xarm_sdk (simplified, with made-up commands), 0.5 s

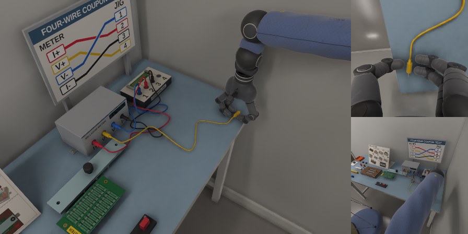R 643 -708 4, 0 0 -100, 99 16 0, 22, tips 0 -23 159, 15 22 160, -15 22 160. Base. Camera 230 -89 759, 53 -43 -73, -63 -78 0
arm.set_servo_cartesian([642.5, -708.1, 4.0, -179.7, 0.2, 99.1])
arm.set_gripper_position(124)
arm.move_thumb(0.0, -23.0, 158.5)
arm.move_index(15.2, 21.7, 159.7)
arm.move_middle(-15.2, 21.5, 159.8)
base.move(0.0, 0.0, 0.0)

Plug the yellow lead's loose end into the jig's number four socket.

arm.set_servo_cartesian([642.3, -709.0, 1.2, -179.9, 0.2, 99.6])
arm.set_gripper_position(93)
arm.move_thumb(0.0, -18.9, 158.5)
arm.move_index(15.2, 17.4, 159.8)
arm.move_middle(-15.2, 17.2, 159.9)
